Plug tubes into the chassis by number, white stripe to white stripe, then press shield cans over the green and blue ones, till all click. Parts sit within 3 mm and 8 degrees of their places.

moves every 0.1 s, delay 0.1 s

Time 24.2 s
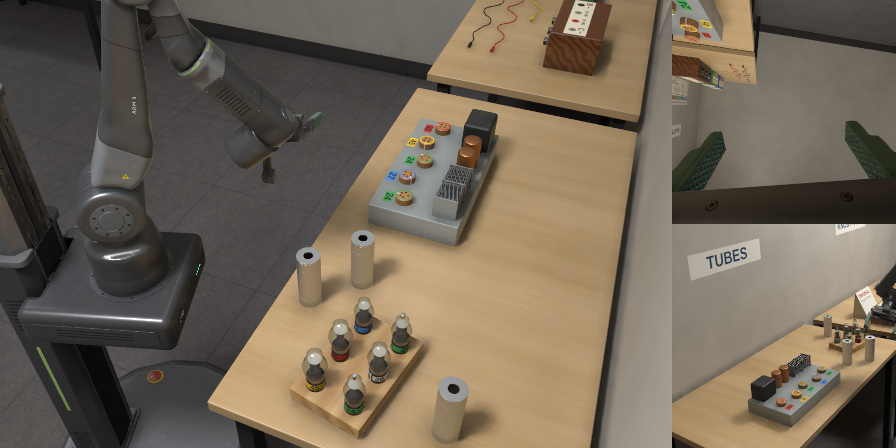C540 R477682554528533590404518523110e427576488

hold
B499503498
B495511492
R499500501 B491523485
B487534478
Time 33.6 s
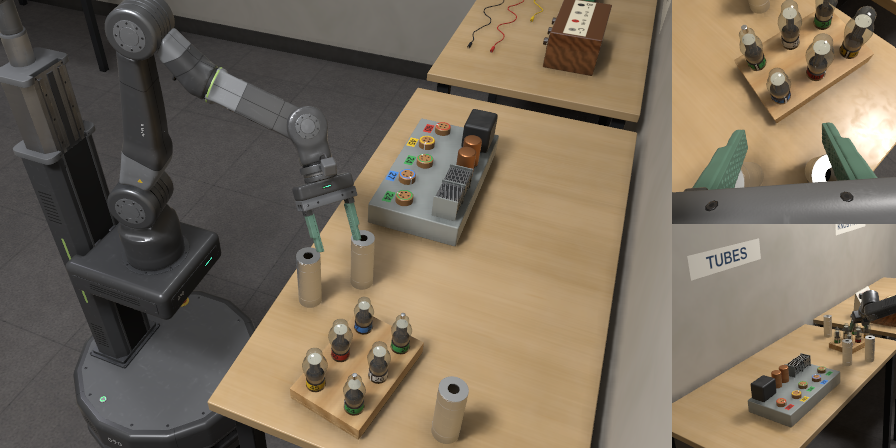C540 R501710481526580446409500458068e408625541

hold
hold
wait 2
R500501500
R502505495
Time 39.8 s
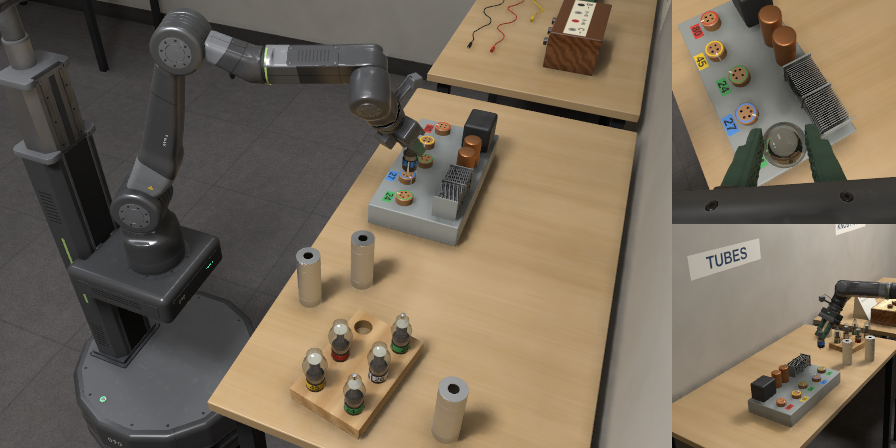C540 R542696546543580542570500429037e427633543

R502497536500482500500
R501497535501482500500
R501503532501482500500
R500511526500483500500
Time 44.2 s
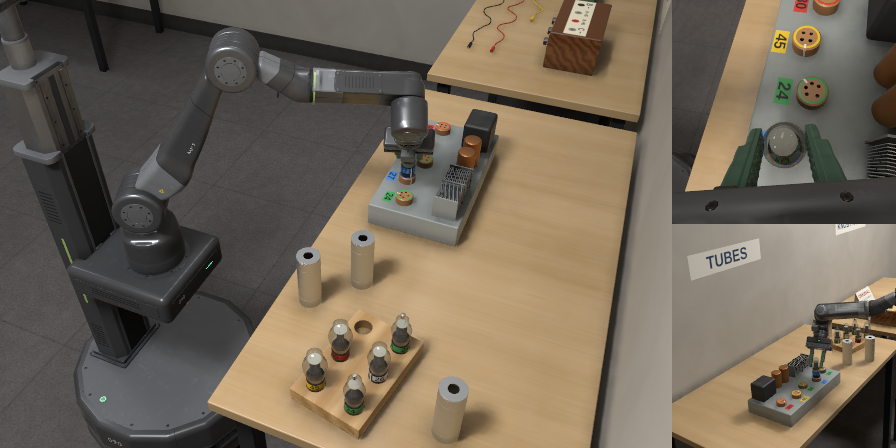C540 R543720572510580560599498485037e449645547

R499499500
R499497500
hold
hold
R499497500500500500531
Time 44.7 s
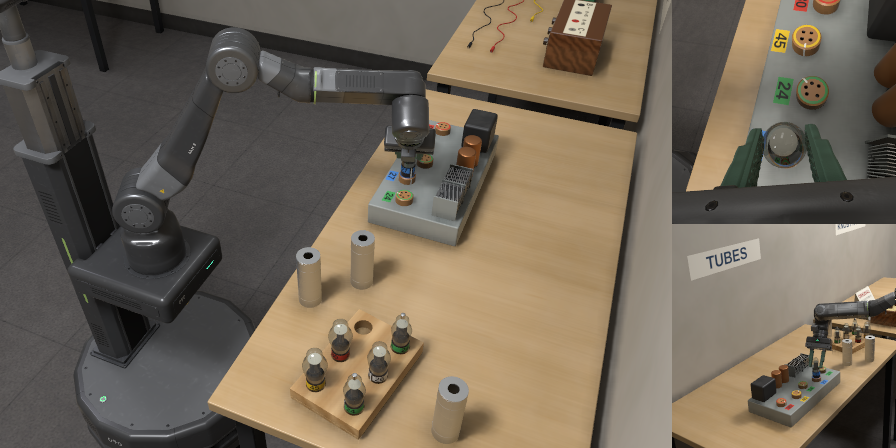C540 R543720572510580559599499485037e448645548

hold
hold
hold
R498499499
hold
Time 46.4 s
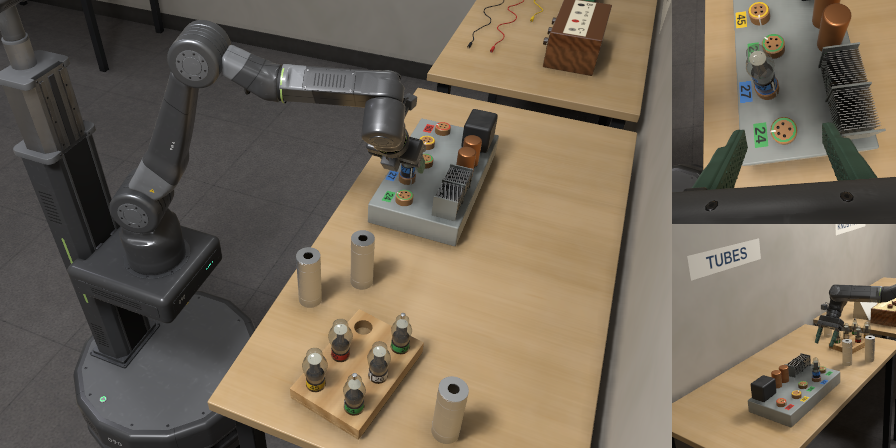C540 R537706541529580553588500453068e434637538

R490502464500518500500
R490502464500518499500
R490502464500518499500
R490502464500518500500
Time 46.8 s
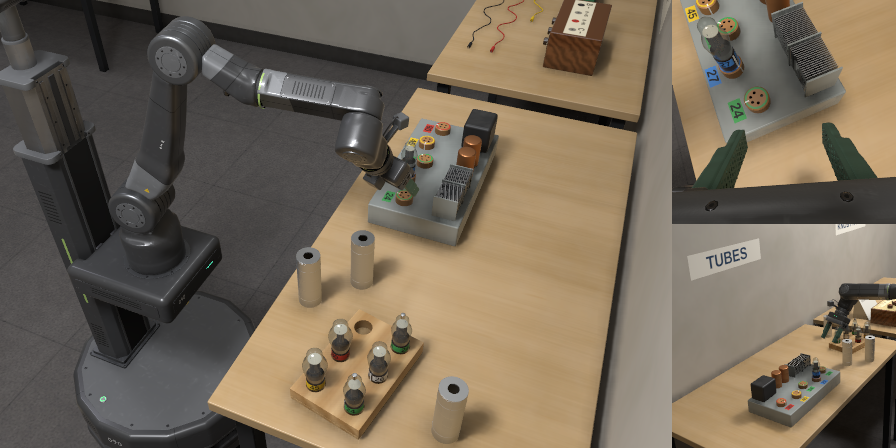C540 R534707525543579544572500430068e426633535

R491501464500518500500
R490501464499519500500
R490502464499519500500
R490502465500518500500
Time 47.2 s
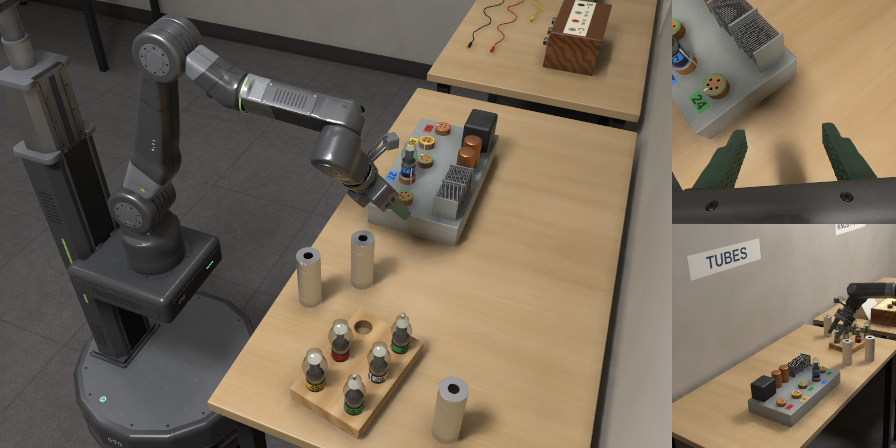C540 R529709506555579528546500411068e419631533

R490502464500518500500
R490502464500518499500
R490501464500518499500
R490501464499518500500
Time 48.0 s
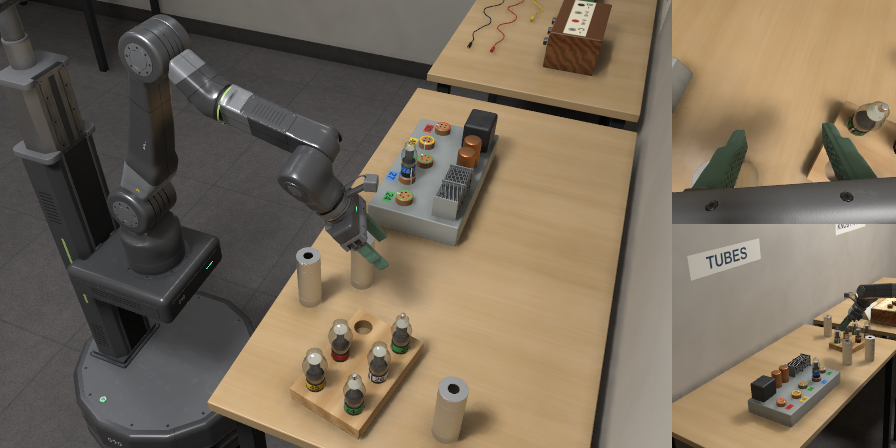C540 R522710475562578497495500400068e416631530

R490503465499518499500
R492506468500516500500
R493509472500514500500
R496511479499510500500
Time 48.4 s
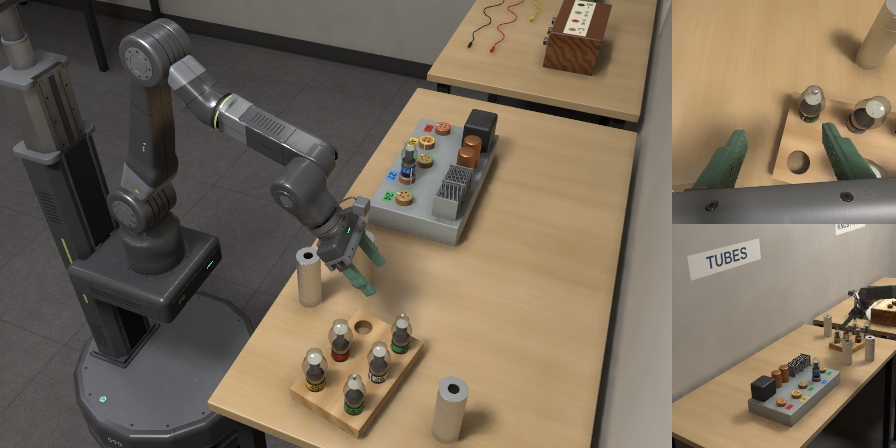C540 R518712460559578481469500405068e418632527

R499511487499506500500
R500510494500503500500
R500507498500502500500
hold
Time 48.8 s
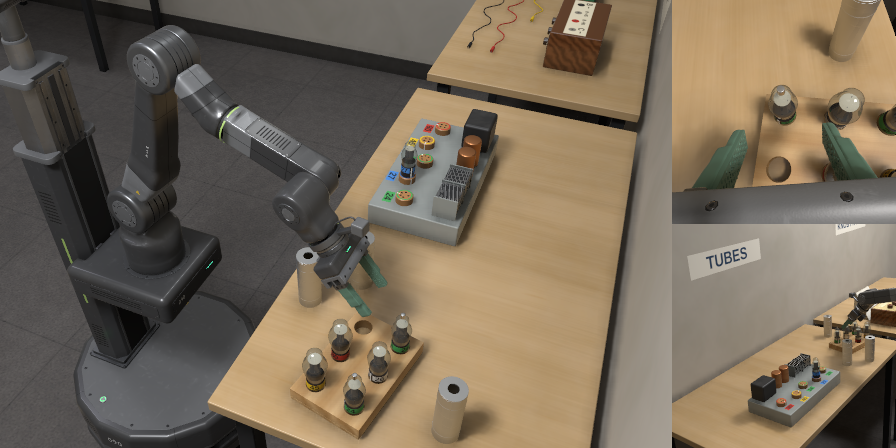C540 R518718453557578474458500409068e421633525

hold
hold
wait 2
R500499502
hold
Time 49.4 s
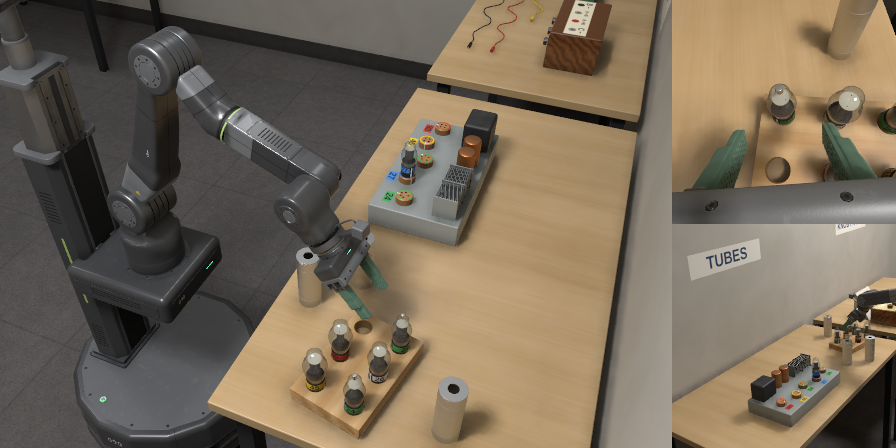C540 R518718453556578473458500409068e422633524

hold
hold
R503504499
R508510496
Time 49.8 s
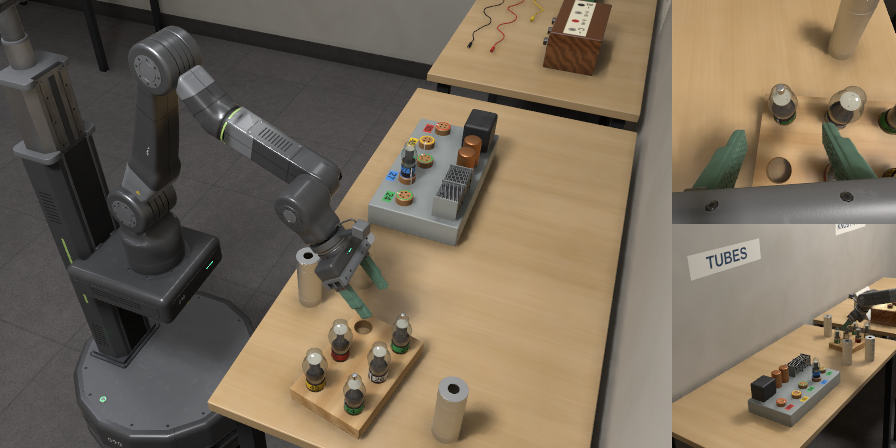C540 R518719453557578473458500409068e422633525

R514517493
R518520492
R519521492
R517518493
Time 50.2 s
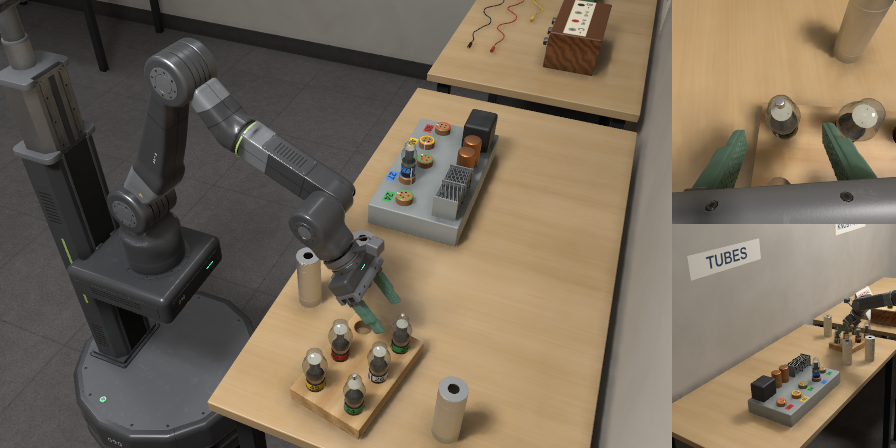C540 R525727450556578474458500409068e429637521

R513515494
R509511496
R506507497
R504504498
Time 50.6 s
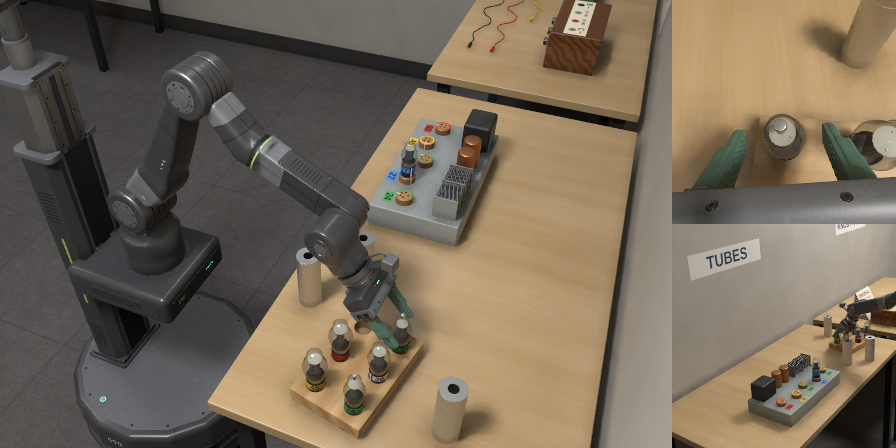C540 R531733447556578474458500409068e436642517

R502501499500500499500
hold
hold
hold
R499500501499500500460
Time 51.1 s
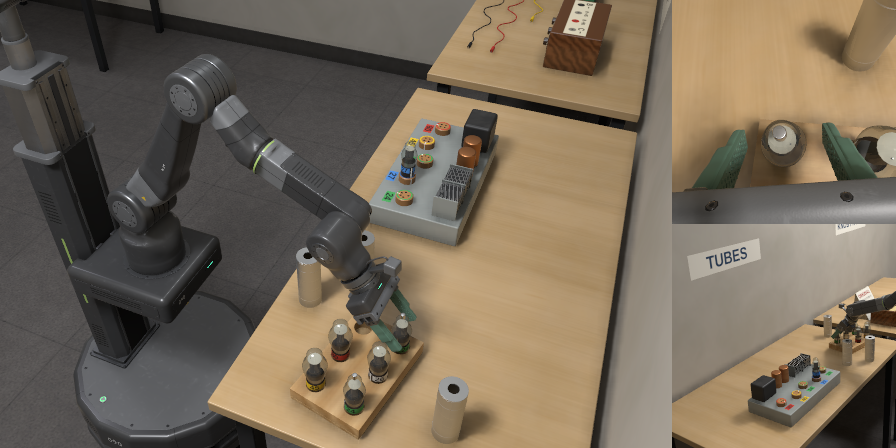C540 R532734447557578474458500409068e438643516

R499500501499500500460
R499499501500500500460
hold
hold
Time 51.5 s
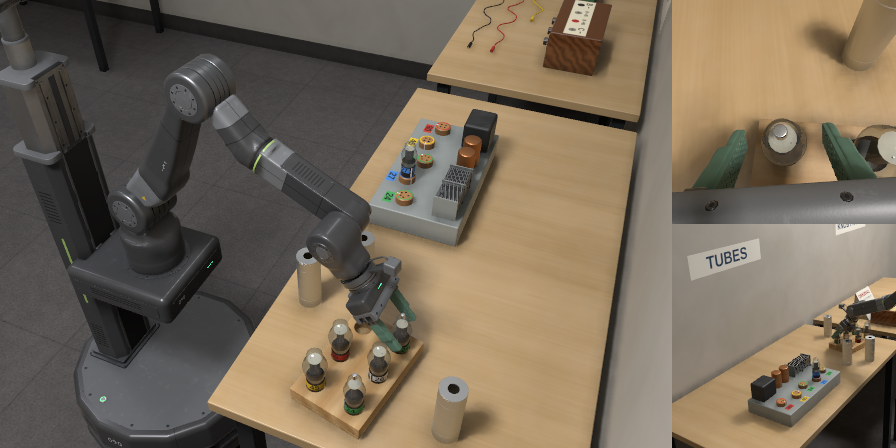C540 R532734447557578473458500409060e438643516

R500499500500500500460
R500499500500500500490
R499499501500500500490
R499495501500500500490
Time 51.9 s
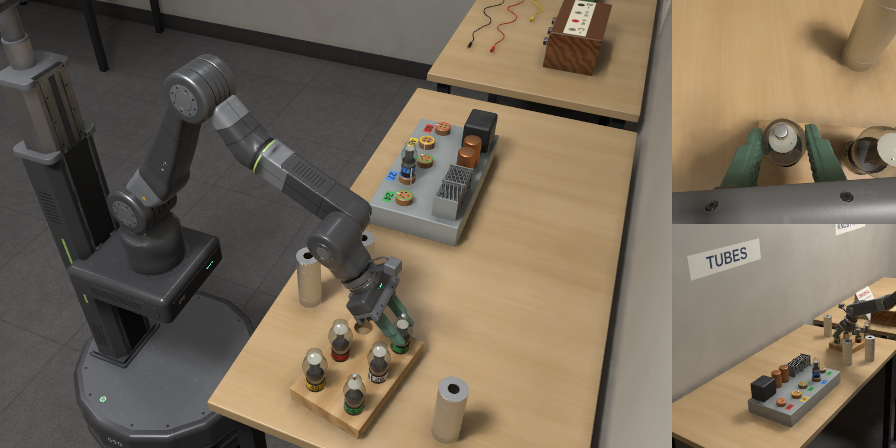C540 R532734447557578473458500409037e438643516

R499486501
R499475502
R500465503
R502459510
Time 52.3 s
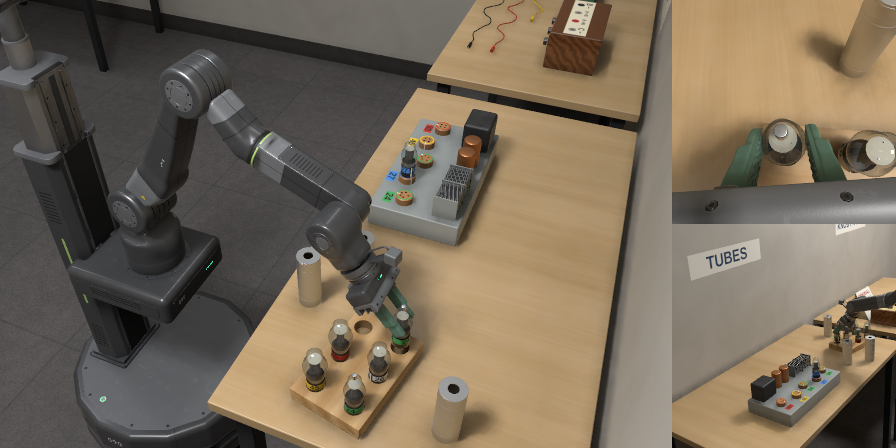C540 R532726447557578473458500409037e435641517

R504457521
R505462532500501500500
R507471541
R509479547500501500500
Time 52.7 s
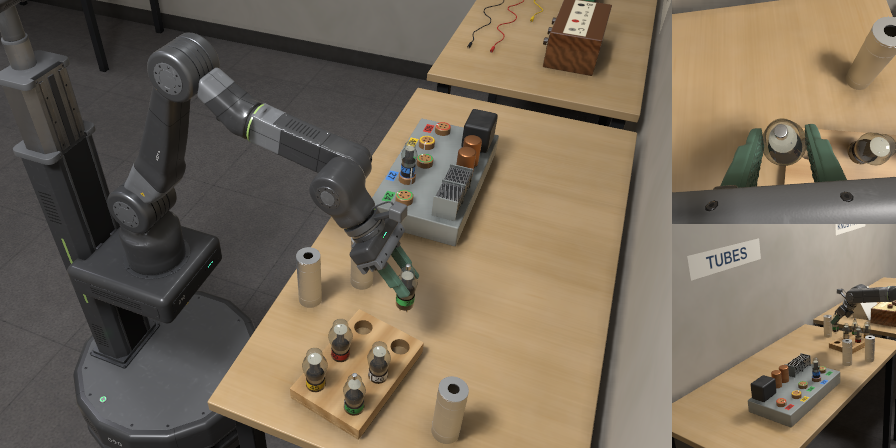C540 R534709458557578473457500410037e430637524

R509485550500501500500
R509489551500501499500
R509490550500501499500
R509490550500502500500
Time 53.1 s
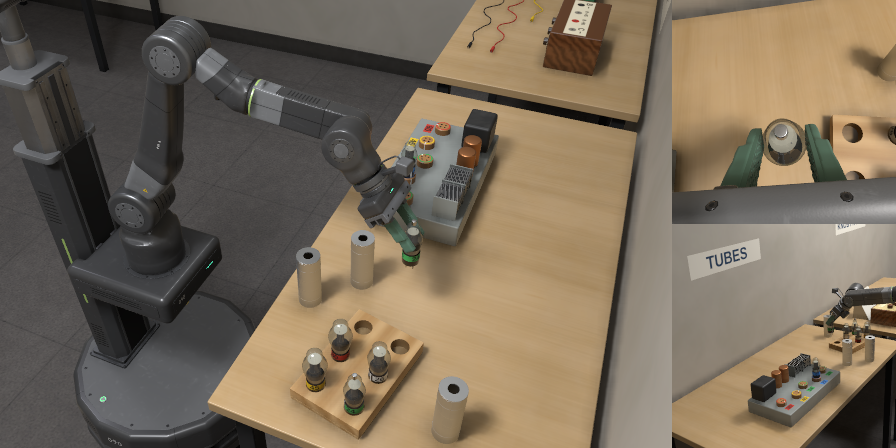C540 R538703483556578471455500411037e424633536

R509490551
R509491551500501500500
R509491550500501500500
R509491550501501500500
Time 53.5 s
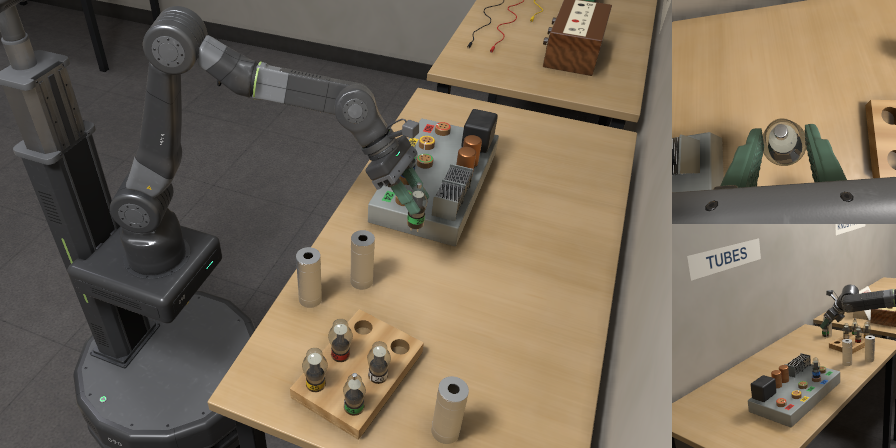C540 R542699502555578470453499412037e423632542

R509490550501501500500
R509490550500501500500
R509490550500501499500
R509491550500501499500
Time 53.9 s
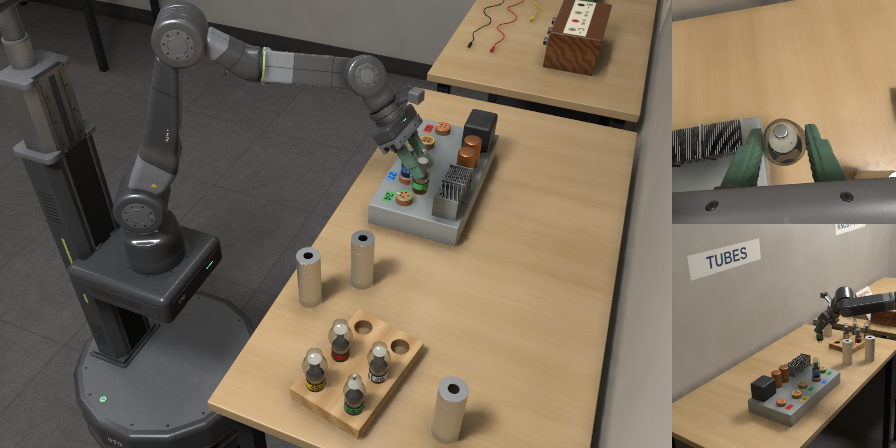C540 R546695525555578469451499413037e424632549

R508491550500501500500
R508491550500502500500
R509490550
R509491550501501500500
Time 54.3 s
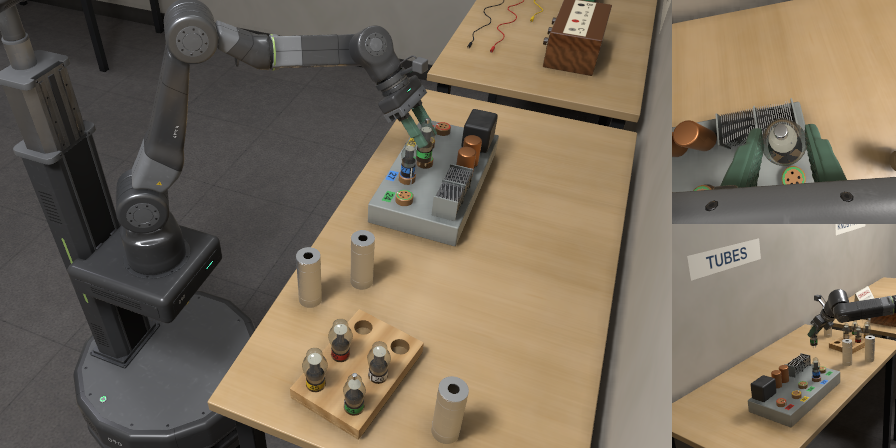C540 R550692548554577467449499414037e427634556

R509491549501501500500
R509496548500501500500
R508503547500501500500
R507513541500501499500
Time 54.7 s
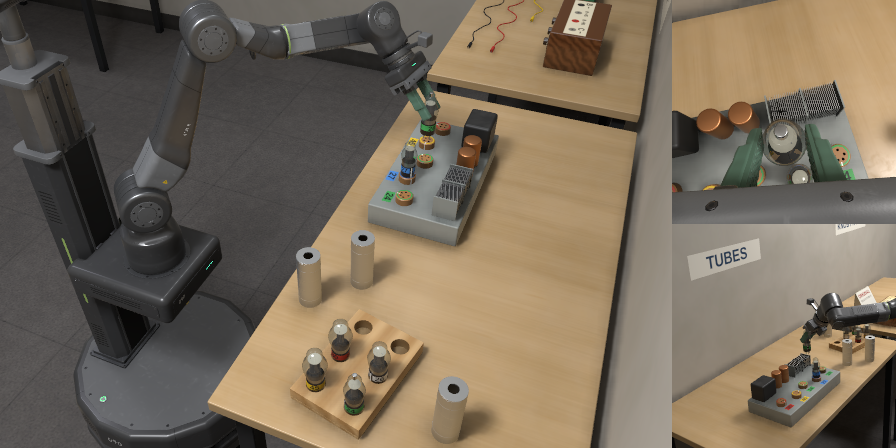C540 R554690570553578466447499415037e434638565

R505523533500501499500
R503530523
R502534515
R501531508501500500500
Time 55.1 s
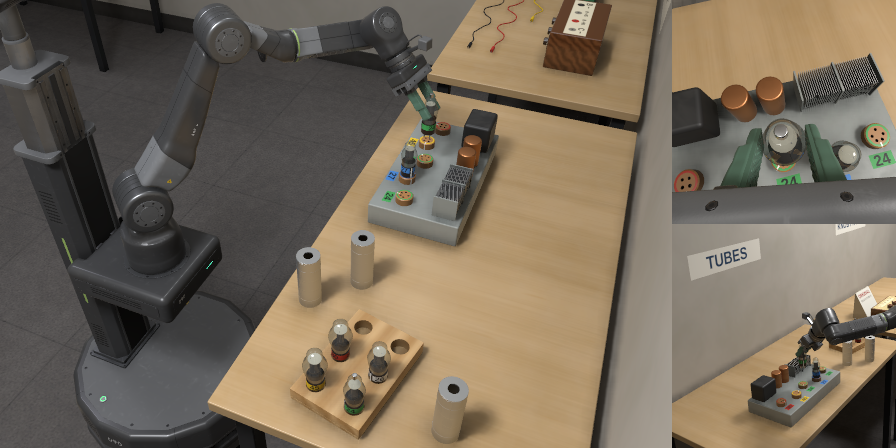C540 R557701584553577465446499416037e439643573

R500524504
R498517501
R498512500
R499506499
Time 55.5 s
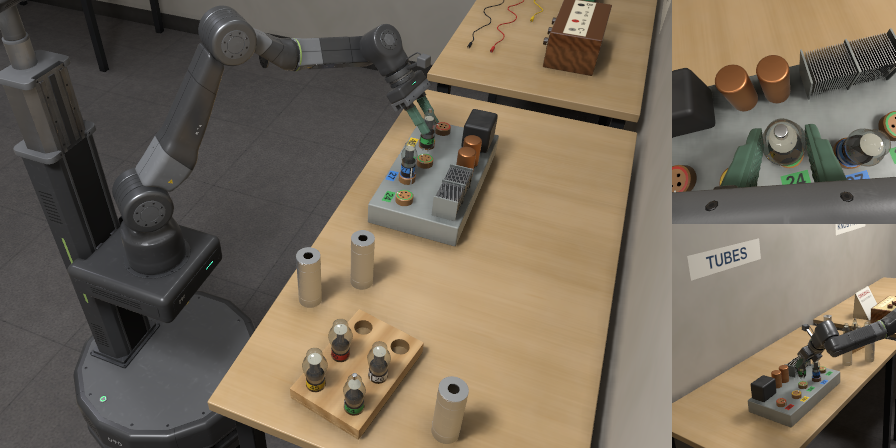C540 R557711585553578466446500416037e442646575

R499501499
hold
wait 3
R498499498
hold
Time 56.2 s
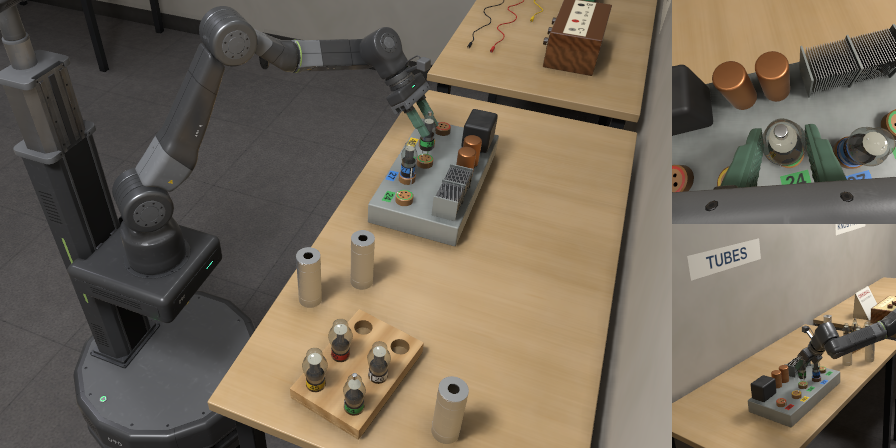C540 R557713585553578466446500416037e442646576

R499498499
hold
hold
hold
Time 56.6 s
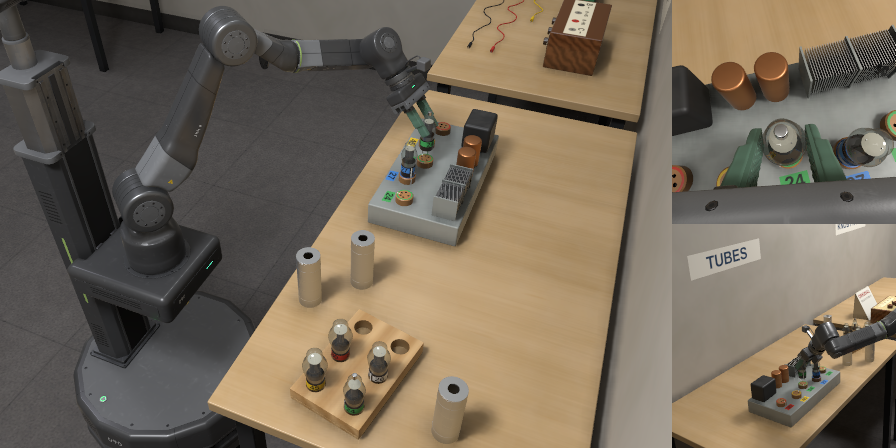C540 R557712585553578466446500416037e442646575

R499501499
R499504499
R498505499
R498504499
R499504499
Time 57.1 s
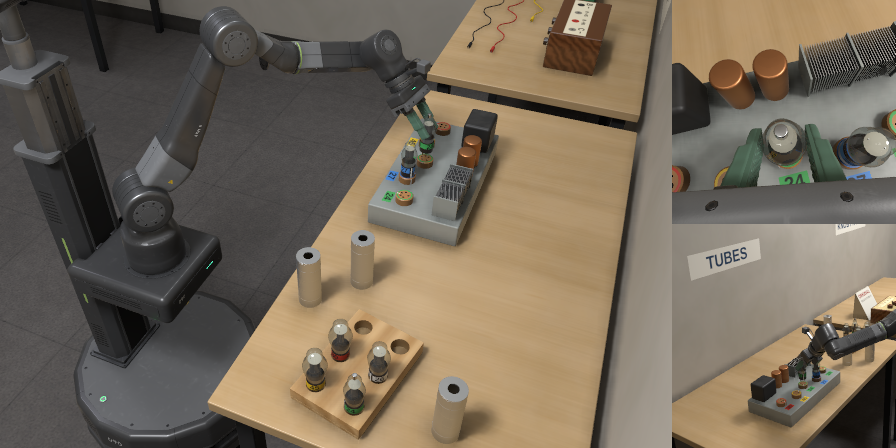C540 R557714585553578466446500416037e442646575

R499505499
R499504500
R499504500
R499504500
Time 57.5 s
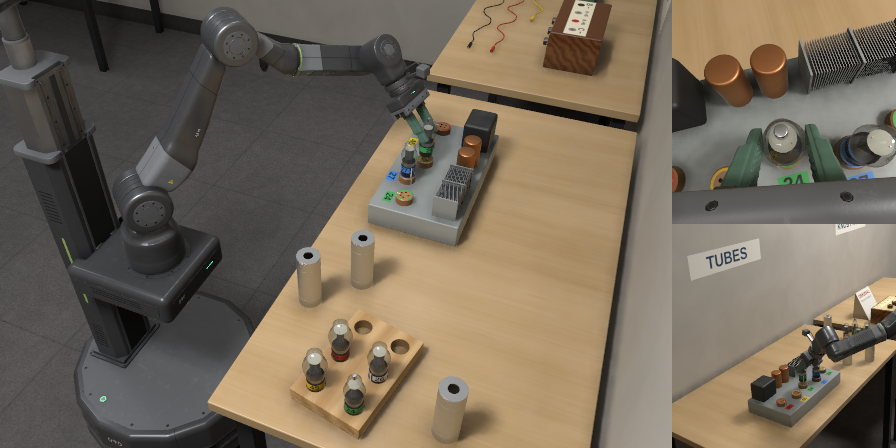C540 R557717585553578466446500416037e443646576

R498504499
R499506499500500501500
R499508499
R499509499
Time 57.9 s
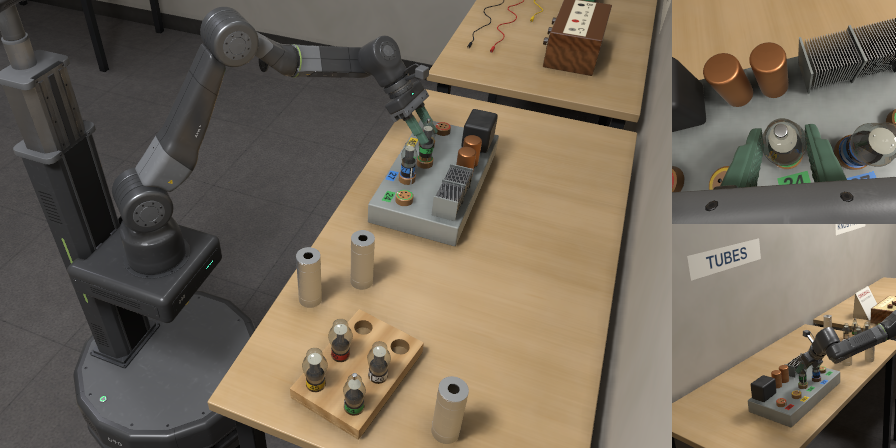C540 R557717585553577465445500416037e443646576

R499510499
R499510499
R500511499
R500513499
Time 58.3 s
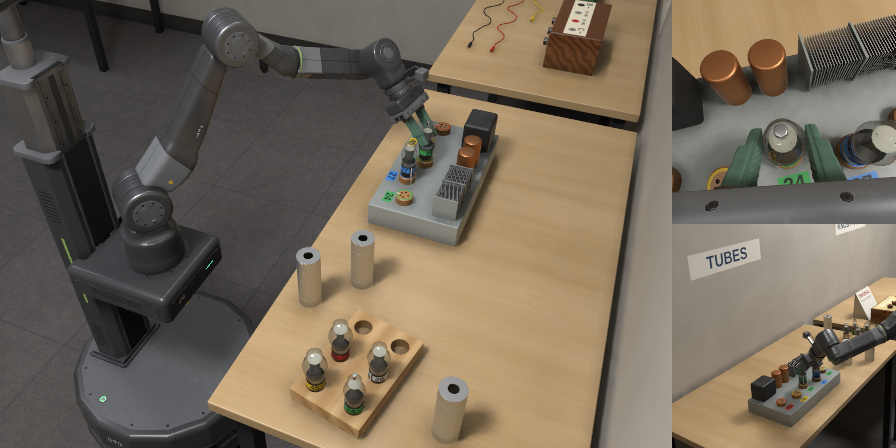C540 R557719585553577465445500416037e444647576

R500515499
R501514498
R500512498
R500509498
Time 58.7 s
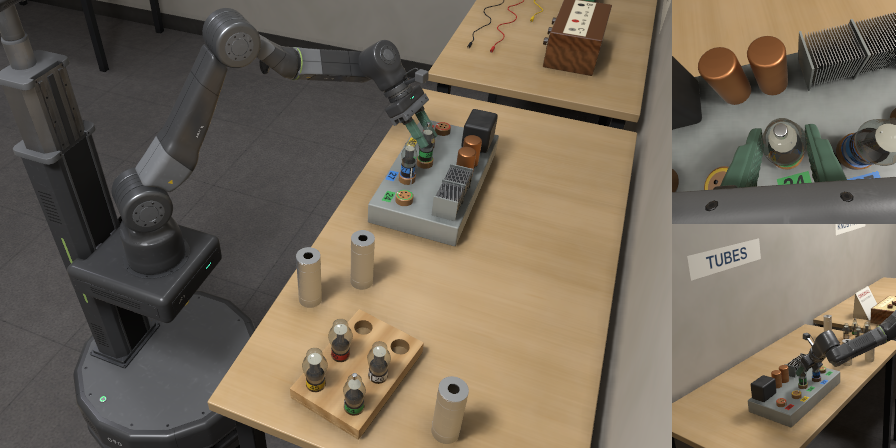C540 R557720585553577465445500416037e444647576

R499507499
R499504499
R499502499
R499499499
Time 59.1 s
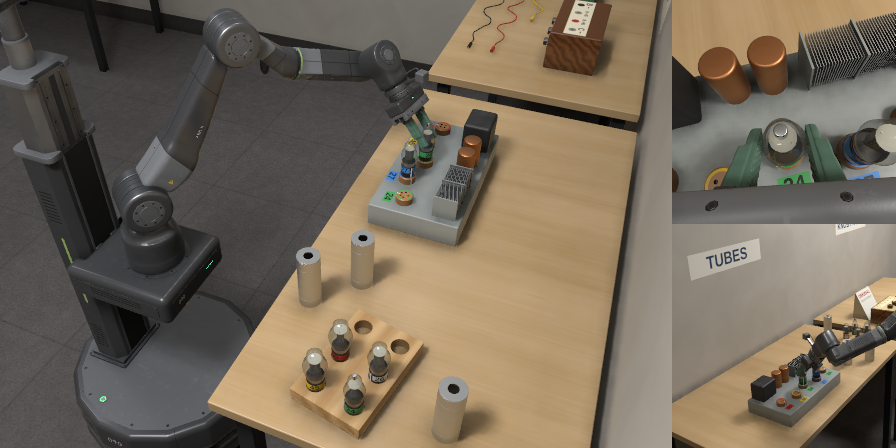C540 R557720585553577465445500416037e444647576

R499498499
hold
hold
R498498499500500500531
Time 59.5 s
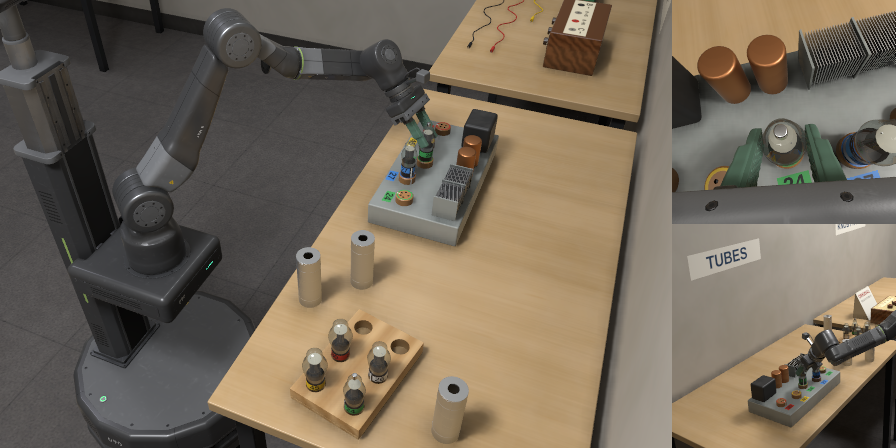C540 R557720585552578465445499416037e444647576

hold
hold
hold
hold
hold
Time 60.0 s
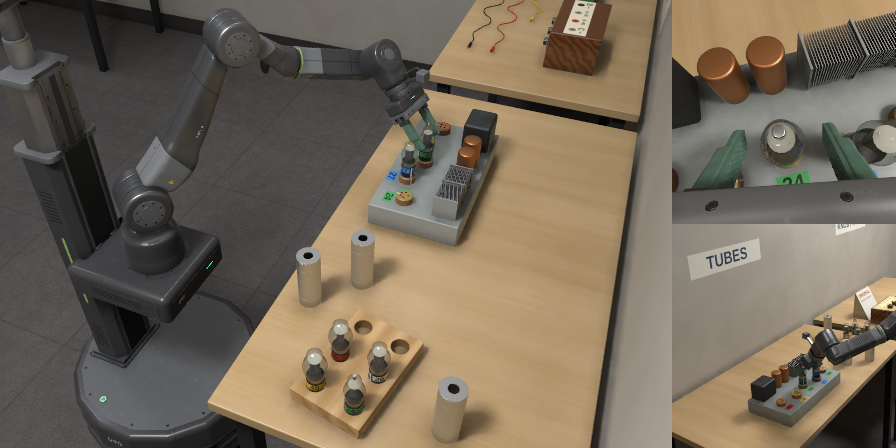C540 R557720585552578465445499416068e444647576

R498495501
R496488502
R492478504
R488468506
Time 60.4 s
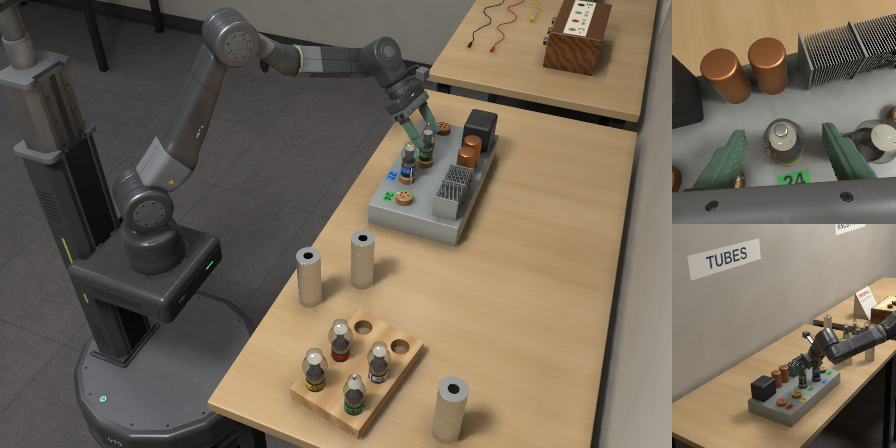C540 R556718585552578465445499416068e443647576

R485462504
R482461496500502499500
R479467483500506500500
R477480467501509501500
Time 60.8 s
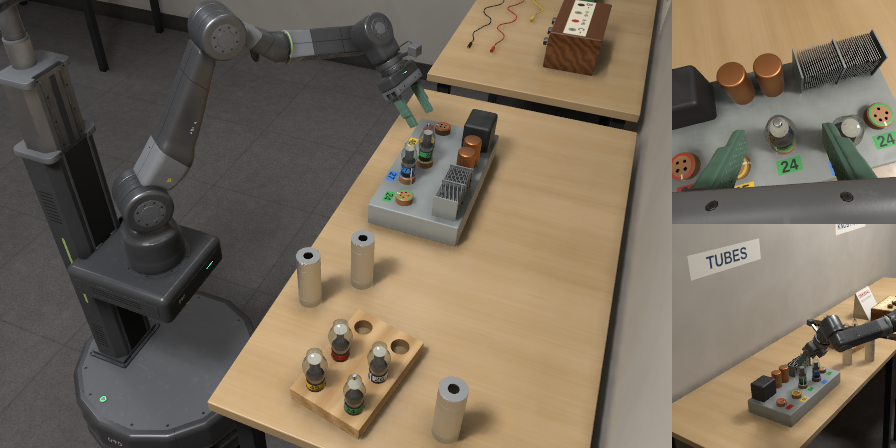C540 R550702586552578465444500417068e436641574

R478493455501510501500
R478500450500511500500
R479503450500512500500
R480504450500512501500
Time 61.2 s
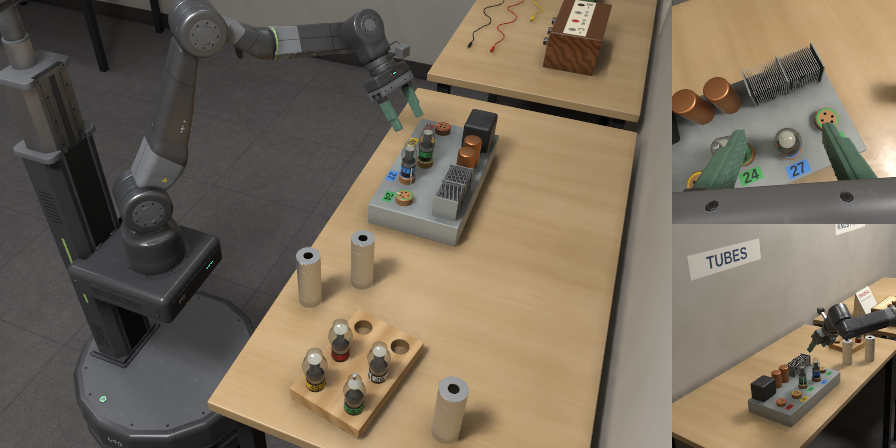C540 R541698568546578458432500426068e428636566

R480504449500511501500
R479504449501511500500
R479504450501512500500
R479503450500512500500
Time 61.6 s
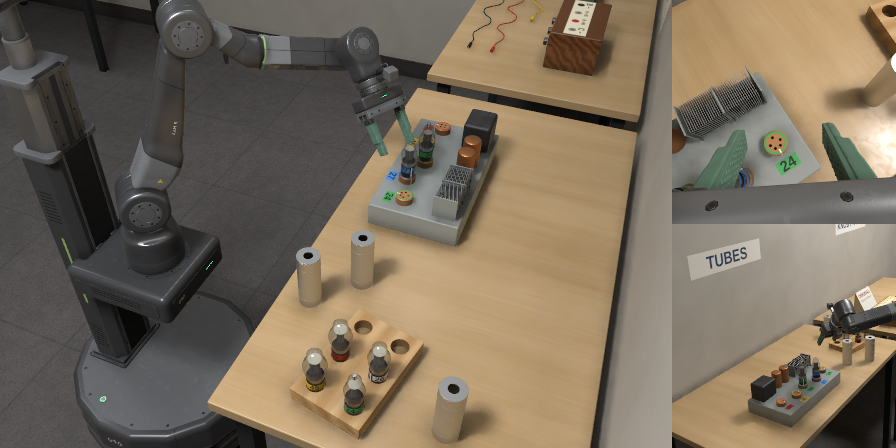C540 R532700546537579452421500439068e423632558

R480504450500511501500
R479504450500511501500
R479504450500511500500
R480503450500511500500
